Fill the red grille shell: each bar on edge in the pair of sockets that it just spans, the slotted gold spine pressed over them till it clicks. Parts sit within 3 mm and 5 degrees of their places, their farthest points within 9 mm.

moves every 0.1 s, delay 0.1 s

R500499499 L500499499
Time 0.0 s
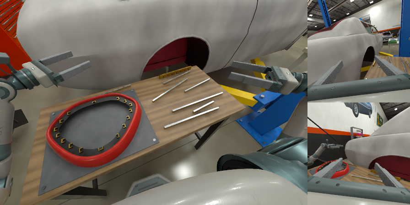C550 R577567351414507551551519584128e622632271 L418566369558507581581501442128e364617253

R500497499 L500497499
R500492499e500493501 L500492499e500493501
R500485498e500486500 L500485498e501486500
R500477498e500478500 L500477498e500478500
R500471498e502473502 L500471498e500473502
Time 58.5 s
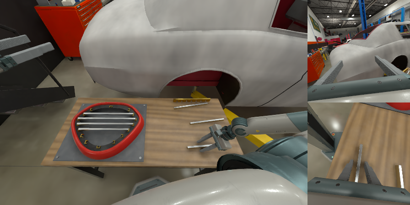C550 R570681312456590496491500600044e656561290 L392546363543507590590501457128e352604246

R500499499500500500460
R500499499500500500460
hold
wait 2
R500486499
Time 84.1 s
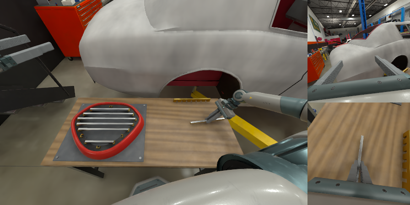C551 R593676356456589494486500599012e653570293 L392546363543507590590501457128e352604246

R465447492500501500500
R450457489
R438472487
R432483487500501501500
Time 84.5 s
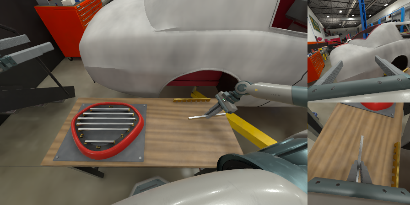C550 R581659354456590494487500599012e654563294 L392546363543507590590501457128e352604246

R429491487500502501500
R428495487
R428497487501502501500
R428498486501502501500
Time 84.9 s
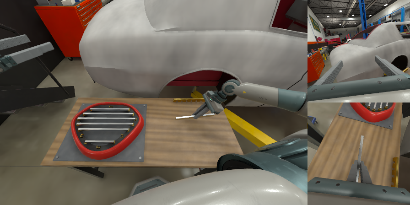C550 R561657350456590494488501599012e650575297 L392546363543507590590501457128e352604246

R429499486500502501500
R429499486500502501500
R429498487500502501500
R428498487
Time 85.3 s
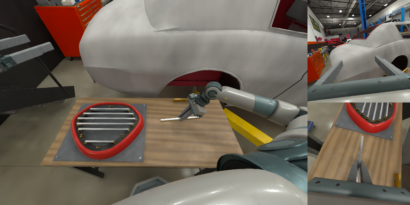C550 R537657346456590496491500600012e639594304 L393546363542507590590501457128e352603246

R429498486500502501500
R429498486
R429499486500502501500
R429499486500502500500
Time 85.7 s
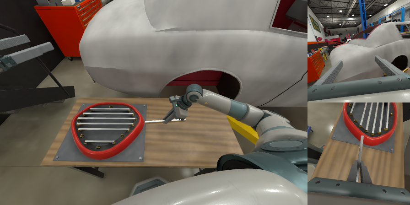C551 R513657342455589496493500600012e621611313 L393546363542507590590501457128e352603246

R429498486500502500500
R429498486501502500500
R429498486
R430499486501502501500
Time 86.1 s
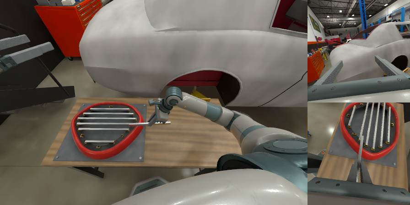C551 R489656337455589498495500600012e597623320 L393546363542507590590501457128e352603246

R430498487500502501500
R430498487500502501500
R430498487
R430498486500502501500e426507500
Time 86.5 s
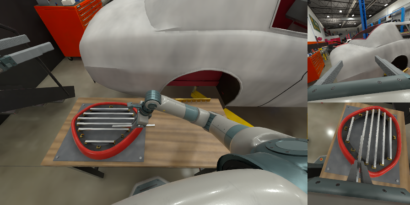C551 R465657333455589499497500600012e573629324 L393546363542507590590501457128e353603246

R430499486e427505497
R431499486501502501500e429501494
R432501486501502501500e432497493
R434504487e436495491
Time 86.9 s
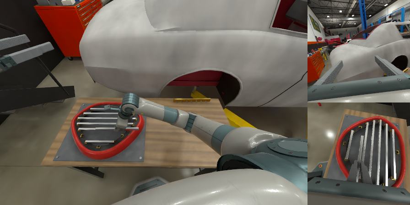C551 R441657329455589499499500600012e548631324 L393546362542507590590501457128e353603246

R444510489e448497490
R458515492e462498489
R476513495
hold
